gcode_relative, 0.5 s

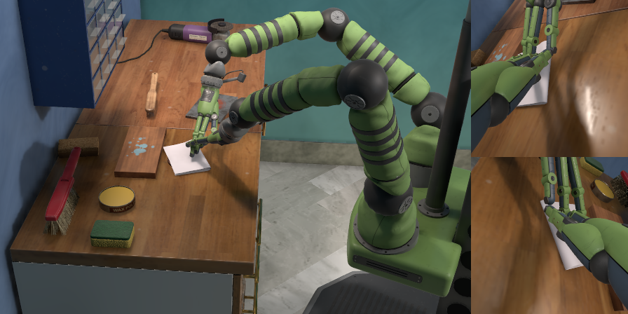R 637 105 880, 0 -8 -100, -8 99 -8, 36, tips 64 122 85, 28 168 105, 19 179 112. L 509 271 886, -5 3 -100, -93 36 6, 36, tips 61 -123 85, 40 -163 110, 11 -184 104. Camera -196 1643 1921, 37 -76 -54, -89 -45 2

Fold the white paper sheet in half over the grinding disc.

T1 G91 G1 X2.1 Y-9.4 Z-8.6 A0.0 B0.0 C0.0 S32.4
T1 M100 (thumb) -3.4 1.9 0.0
T1 M100 (index) -1.3 0.8 -1.4
T1 M100 (middle) -4.0 -7.7 11.1
T2 G91 G1 X-11.3 Y12.5 Z-9.6 A0.0 B0.0 C0.0 S26.5
T2 M100 (thumb) 2.7 0.5 -0.3
T2 M100 (index) -1.3 3.4 3.9
T2 M100 (middle) -8.6 -0.3 2.4
